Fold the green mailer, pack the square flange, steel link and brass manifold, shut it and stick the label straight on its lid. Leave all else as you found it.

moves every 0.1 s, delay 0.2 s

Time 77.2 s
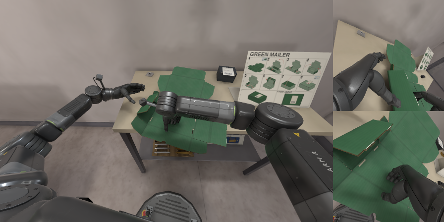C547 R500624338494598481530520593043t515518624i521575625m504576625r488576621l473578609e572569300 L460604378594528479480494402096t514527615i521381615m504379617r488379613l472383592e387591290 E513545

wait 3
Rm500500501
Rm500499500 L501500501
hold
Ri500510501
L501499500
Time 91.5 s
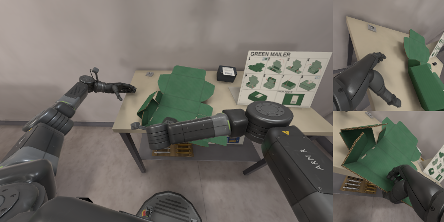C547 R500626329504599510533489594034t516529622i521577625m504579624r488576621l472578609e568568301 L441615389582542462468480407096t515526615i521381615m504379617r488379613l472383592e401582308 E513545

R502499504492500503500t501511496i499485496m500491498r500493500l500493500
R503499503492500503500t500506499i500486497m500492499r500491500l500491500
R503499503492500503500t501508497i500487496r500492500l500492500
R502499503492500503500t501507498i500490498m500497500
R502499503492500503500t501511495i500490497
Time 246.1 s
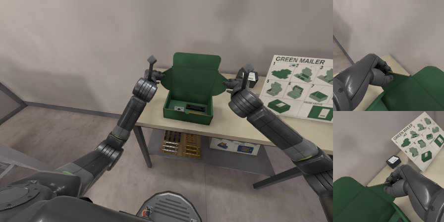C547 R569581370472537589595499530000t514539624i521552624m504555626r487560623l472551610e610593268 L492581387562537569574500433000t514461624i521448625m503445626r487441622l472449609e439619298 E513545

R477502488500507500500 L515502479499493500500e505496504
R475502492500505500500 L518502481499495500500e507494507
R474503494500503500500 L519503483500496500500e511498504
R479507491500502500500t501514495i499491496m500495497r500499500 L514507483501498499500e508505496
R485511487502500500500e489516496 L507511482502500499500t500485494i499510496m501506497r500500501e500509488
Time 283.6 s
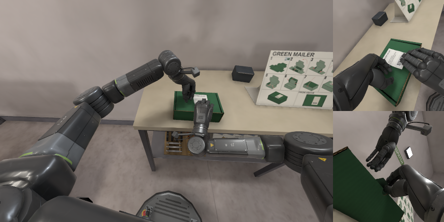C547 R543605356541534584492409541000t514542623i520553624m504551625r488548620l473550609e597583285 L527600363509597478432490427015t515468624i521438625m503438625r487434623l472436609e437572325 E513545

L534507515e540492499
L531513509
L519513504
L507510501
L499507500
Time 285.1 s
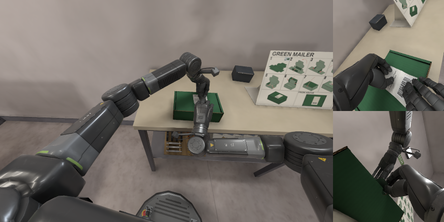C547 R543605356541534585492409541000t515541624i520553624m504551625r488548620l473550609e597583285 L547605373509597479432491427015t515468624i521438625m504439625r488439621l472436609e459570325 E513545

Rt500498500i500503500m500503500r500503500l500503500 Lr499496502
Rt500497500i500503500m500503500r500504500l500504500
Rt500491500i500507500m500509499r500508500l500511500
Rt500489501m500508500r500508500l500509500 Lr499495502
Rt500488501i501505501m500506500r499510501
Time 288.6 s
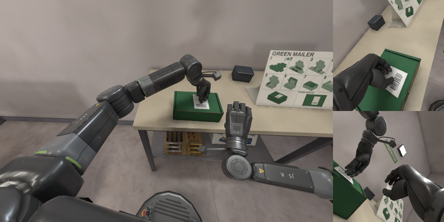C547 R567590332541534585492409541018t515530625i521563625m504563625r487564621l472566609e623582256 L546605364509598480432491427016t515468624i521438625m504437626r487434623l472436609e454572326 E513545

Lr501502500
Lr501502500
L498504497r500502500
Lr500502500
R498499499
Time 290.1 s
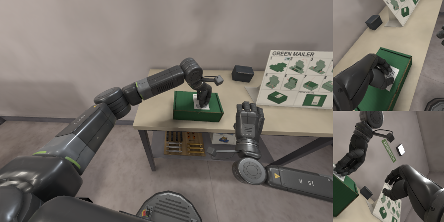C547 R571588330541534585492409541018t515530625i521563625m504563625r487564621l472566609e627580251 L545605357509597479432491427015t515468624i521438625m504439625r487439622l472436609e451573325 E513545

L497503484
L497502489
Lm499499501r500499501
hold
Lm499500501
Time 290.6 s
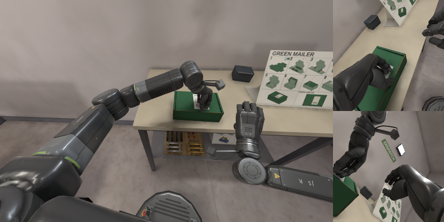C547 R571588330541534585492409541018t515530625i521563625m504563625r487564621l472566609e627579251 L544606351509597479432490427016t515468624i521438625m505437625r487437621l472436609e449575325 E513545

hold
R500499499t500495500i500506500m500506500r500505500l500505500 L498492498t500507500i500494500m500493500r501493501l500494500e499492502
R502498499t500489500i500511500m500511500r500511500l500510500 L496473498t500512500i500488500m500489500r501489500l500489500
R504497499t500487500i500514500m500513500r500513500l500513500 L488460497t500516500i500484500m500482499r501486500l500487500
R504496498m500509500 L473462495t500517500i500483500m500484500r500484500l500483500
R504496498 L460472493t500513500i500487500m500488500r499487500l500486500
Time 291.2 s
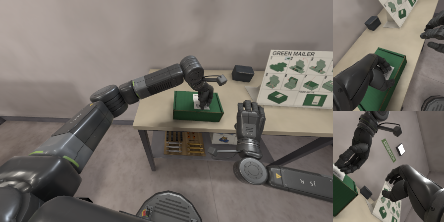C547 R572588329541534584492409541033t515523625i521571626m504571625r487572621l472574610e627579250 L544599351509597478432490427033t515477624i521429625m504429625r488429622l472427609e448571326 E513545

R504497498 L454481492i500493500
R504497499 L452486491
R505497499 L452489491
R505497499 L452488491r500499500
R506497498 L452488491e457496488
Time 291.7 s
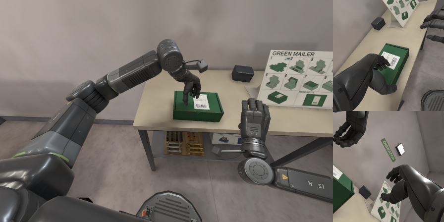C547 R575587329541534585492409541047t515516625i521578625m504578625r487578621l472580609e629577247 L523587347509597479432490427063t515492624i521414625m504414625r487414622l472411609e432568326 E513545

R505497498 L452488491e458494486
R505497499 L451488491
R504498499 L462491492
R502498499 L481495496
hold
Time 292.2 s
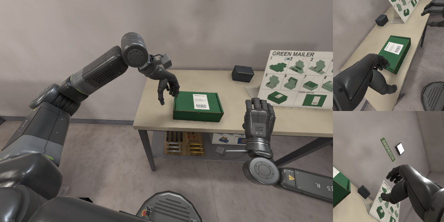C547 R578586329541534585492409541047t515516625i521578625m504578625r487578621l472580609e631575244 L499582343509597479432490427064t515492624i521414625m504414625r487413622l472411609e410566319 E513545

L500500500
hold
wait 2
L500499499
hold
hold
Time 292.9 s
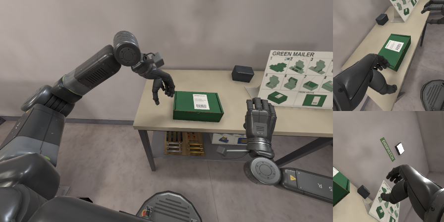C547 R579586329541534585492409541047t515516625i521578625m504578625r487578621l472580609e631575244 L496582342508597478432490427064t515492624i521414625m504414625r487413622l472411609e406566317 E513545

hold
hold
hold
hold
hold
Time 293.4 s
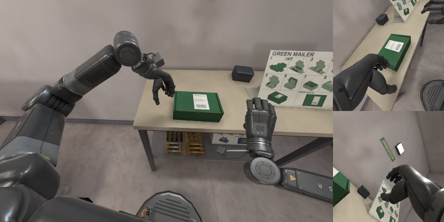C547 R579586329541534585492409541047t515516625i521578625m504578625r487578621l472580609e631575244 L496582342508597478432490427064t515492624i521414625m504414625r487413622l472411609e407566317 E513545

hold
hold
hold
hold
hold
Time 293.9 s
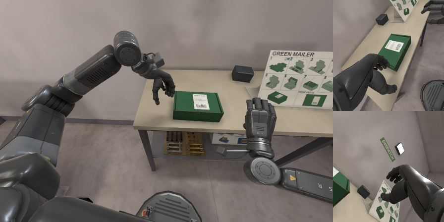C547 R579586329541534585492409541047t515516625i521578625m504578625r487578621l472580609e631575244 L496582342508597478432490427064t515492624i521414625m504414625r487413622l472411609e407566317 E513545

done
